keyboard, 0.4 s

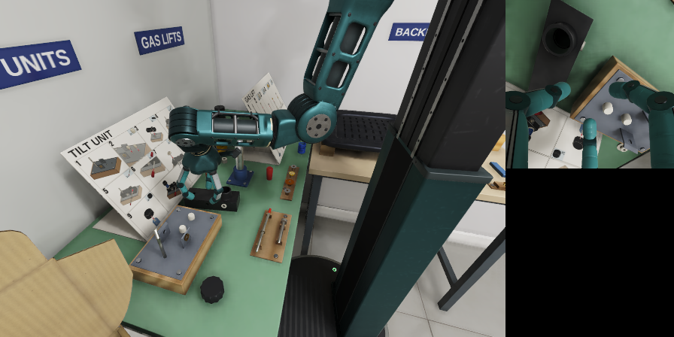R -142 426 500, -8 100 -1, -19 -2 -98, 54, tips 0 -36 153, 31 18 152, -31 18 152. Base. Camera 529, -1 57 82, 100 1 0

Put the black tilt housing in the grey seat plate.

> d28 w35 i1 e3 l1
